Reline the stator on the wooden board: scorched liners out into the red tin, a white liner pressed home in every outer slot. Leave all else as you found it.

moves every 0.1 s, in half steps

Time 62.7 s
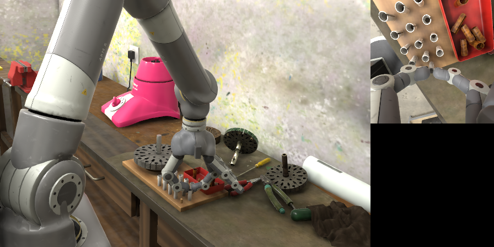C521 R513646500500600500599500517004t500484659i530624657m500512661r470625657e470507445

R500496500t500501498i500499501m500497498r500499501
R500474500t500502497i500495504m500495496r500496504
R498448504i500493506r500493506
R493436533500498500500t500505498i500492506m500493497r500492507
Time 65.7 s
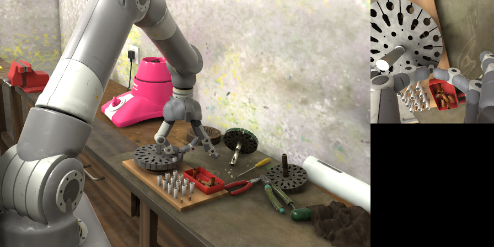C521 R505640546500600500596500527004t500484658i530598676m500511660r470603673e471521468

R500510500
R500510500
R500512500
R500516498
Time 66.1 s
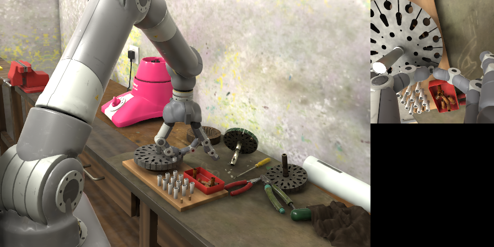C521 R505642546500600500596500527004t500484658i530598676m500511660r470603673e472522468

R500518498
R500500500
hold
hold
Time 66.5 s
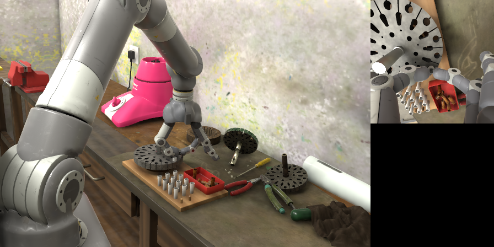C521 R505642546500600500596500527004t500484658i530598676m500511660r470603673e472522468

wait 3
R500500500t500504498m500495498r500503498
R500498500t500501500m500499500r500501500
R500496500t500499500m500501500
R500492496t500497500m500503500
R500476480500504500500t500496500m500504500r500500501
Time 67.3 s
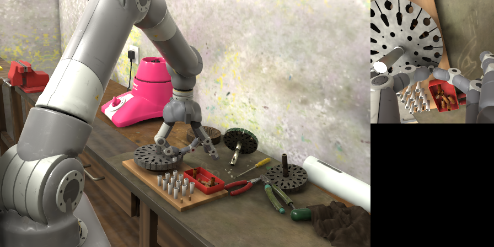C521 R505641546500600500596500527006t500483658i530598676m500512660r470603673e471521468

R498466458500512500500t500494500i500512493m500508500r500510494
R496472424500520500500i500519488r500514490
R496486396500528500500i500519487r500515490
R496498384500532500500t500499500i500512491r500513490
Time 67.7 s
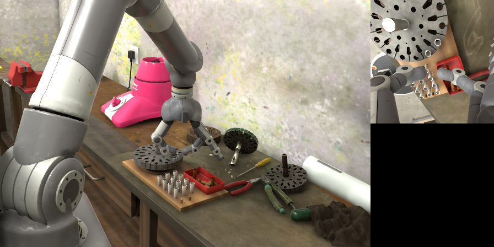C521 R505635530500600501599500513019t500478658i530614666m500519660r470615665e468512456

R494508384498532500500i500509492m500501500r500509493
R493518392498528500500i500506495
R495526406498524500500i500505496r500502498
R497534434498518500500
